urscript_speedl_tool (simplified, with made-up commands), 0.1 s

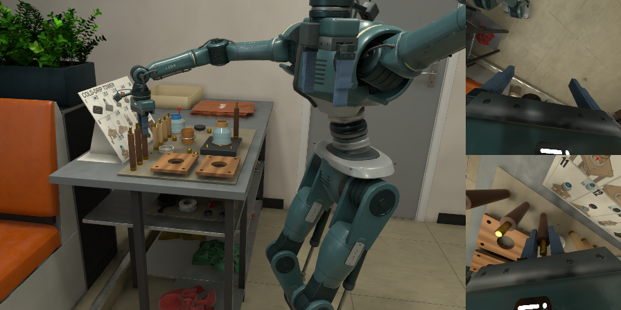R -327 411 1389, 0 100 0, -59 0 81, 21. L 157 122 663, 0 100 0, 24 0 -97, 110. Base. Camera 534, 1 34 94, 100 -2 0

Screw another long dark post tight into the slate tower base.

right: speedl(in_tool([0.001, 0.000, -0.050, 0.00, 0.00, 0.00]), a=5)
right: rq_move(254)
left: speedl(in_tool([0.000, 0.000, 0.000, 0.00, 0.00, 0.00]), a=5)
left: rq_move(0)
set_base([0.000, 0.000, 0.00])
